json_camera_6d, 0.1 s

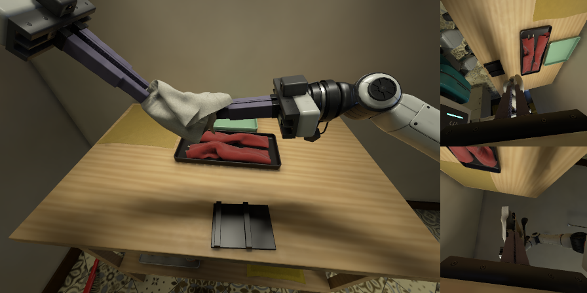R -15 -67 320, -98 5 17, -9 69 -72, 2. L -140 -100 302, 66 53 54, 8 -76 64, 10. Base. Head 6 43. Camera 439, 0 -73 -68
{"right": {"position": [-0.015, -0.067, 0.320], "rotation": [0.154, 0.721, 0.675, -0.091, 0.691, -0.717], "gripper": 0.002}, "left": {"position": [-0.140, -0.100, 0.302], "rotation": [-0.749, 0.381, 0.542, 0.080, -0.760, 0.645], "gripper": 0.010}, "base": [0.000, 0.000, 0.000], "head": [0.099, 0.751]}

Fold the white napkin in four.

{"right": {"position": [-0.011, -0.076, 0.310], "rotation": [0.223, 0.706, 0.673, -0.089, 0.702, -0.707], "gripper": 0.000}, "left": {"position": [-0.140, -0.088, 0.313], "rotation": [-0.712, 0.415, 0.566, 0.083, -0.751, 0.655], "gripper": 0.006}, "base": [0.000, 0.000, 0.000], "head": [0.099, 0.751]}
